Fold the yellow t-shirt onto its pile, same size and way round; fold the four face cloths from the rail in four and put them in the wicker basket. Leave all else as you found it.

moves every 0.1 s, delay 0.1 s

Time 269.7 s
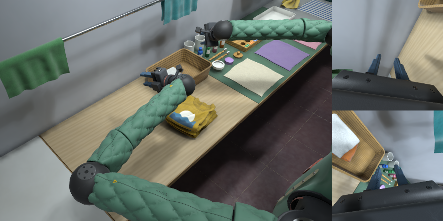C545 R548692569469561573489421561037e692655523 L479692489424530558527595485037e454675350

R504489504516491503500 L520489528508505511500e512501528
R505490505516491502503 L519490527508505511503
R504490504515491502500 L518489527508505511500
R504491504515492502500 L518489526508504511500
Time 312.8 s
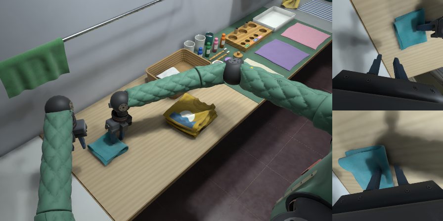C545 R448753449484597484568523569037e579685493 L420720414509600501598491519033e448689293

R499499498498500502500
R500500498498500502495
R500500498497500503500
R500500498496500503496
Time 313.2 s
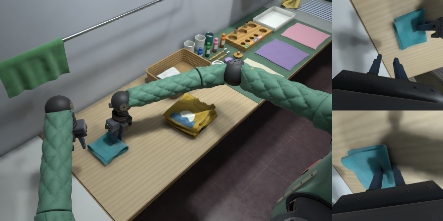C545 R448753448481596481567527569029e580687493 L420720414509600501598491519033e448689293

R499499498496500504500
R499499498496500504492
R499500497495500505500
R500501497494500506497e503514499
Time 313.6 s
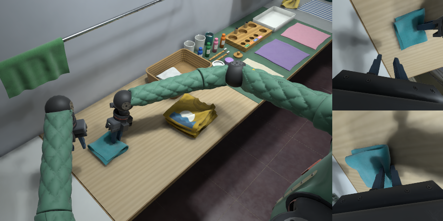C545 R447753448476594475566535567018e582690495 L420720414509600501598491519033e448689293

R500500498495500505500
R500499498496500504500
hold
R500500499499500501500
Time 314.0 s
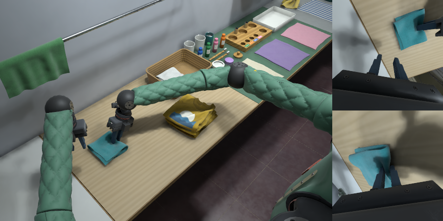C545 R446753447470590469563543564016e586693496 L420720414509600501598491519033e448689293

hold
R501500499500500500492
R501499499500500500492
R501500499500500500492
